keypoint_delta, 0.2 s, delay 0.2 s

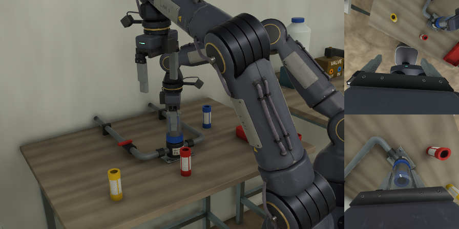R -12 538 1203, 0 100 0, -5 0 -100, 51. L -42 295 925, 0 100 0, 59 0 81, 110. Base. Camera 663, -1 39 92, 100 4 0

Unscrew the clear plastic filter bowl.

R500502501448499467552499532 L500500500 B500500500
